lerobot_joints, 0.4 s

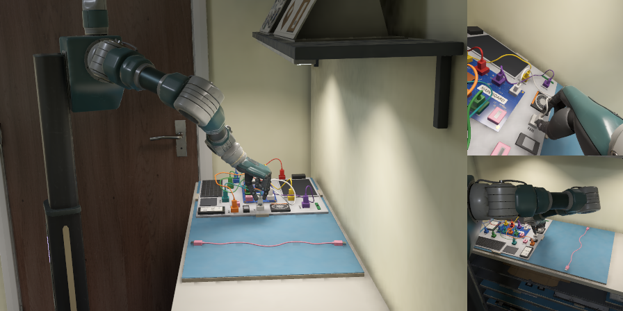R joints 62 62 -104 116 11 -62 108, 476 -232 65, 9 5 -99, 93 -35 7, 3, tips 15 34 124, 16 59 126, 6 45 63, -10 43 56, -22 42 51. Torso joints 856. Camera -222 -1780 593, 36 91 -23, 93 -37 -3
{"j1.pos": 62.0, "j2.pos": 62.3, "j3.pos": -104.4, "j4.pos": 115.6, "j5.pos": 11.2, "j6.pos": -62.0, "j7.pos": 108.2, "grip.pos": 3, "thumb_x.pos": 15.4, "thumb_y.pos": 34.1, "thumb_z.pos": 124.4, "index_x.pos": 16.1, "index_y.pos": 58.7, "index_z.pos": 126.0, "middle_x.pos": 6.5, "middle_y.pos": 44.9, "middle_z.pos": 63.0, "ring_x.pos": -9.9, "ring_y.pos": 42.7, "ring_z.pos": 56.1, "little_x.pos": -22.2, "little_y.pos": 41.7, "little_z.pos": 51.2, "t1.pos": 856.2}

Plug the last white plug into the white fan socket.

{"j1.pos": 60.6, "j2.pos": 61.6, "j3.pos": -104.5, "j4.pos": 115.1, "j5.pos": 8.0, "j6.pos": -62.6, "j7.pos": 109.9, "grip.pos": 0, "thumb_x.pos": 18.4, "thumb_y.pos": 68.5, "thumb_z.pos": 108.0, "index_x.pos": 22.6, "index_y.pos": 24.0, "index_z.pos": 107.5, "middle_x.pos": 6.5, "middle_y.pos": 44.9, "middle_z.pos": 62.4, "ring_x.pos": -10.1, "ring_y.pos": 42.3, "ring_z.pos": 56.4, "little_x.pos": -21.6, "little_y.pos": 41.2, "little_z.pos": 51.4, "t1.pos": 856.0}
